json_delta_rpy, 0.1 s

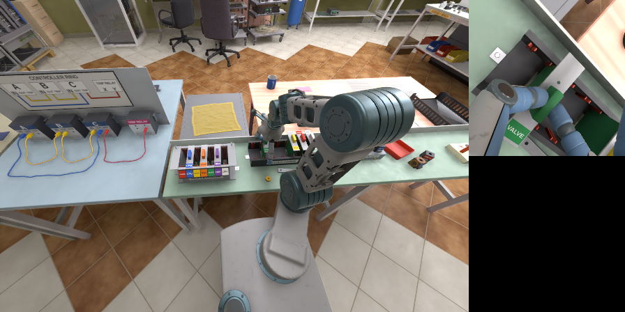R 533 -51 147, 36 -2 -93, -3 -100 0, 6, tips 0 -11 156, 121 0 141, 0 13 157, -121 0 140. Base. Camera 13 155 739, 59 -6 -81, -10 -99 0

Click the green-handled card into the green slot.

{"arm": {"position": {"x": 0.0, "y": 0.0, "z": 5.7}, "grip": 0.00, "index": {"index_x": -2.6, "index_y": 0.0, "index_z": 1.5}, "middle": {"middle_x": 0.0, "middle_y": 0.4, "middle_z": 1.0}, "ring": {"ring_x": 1.8, "ring_y": 0.0, "ring_z": 0.9}}}
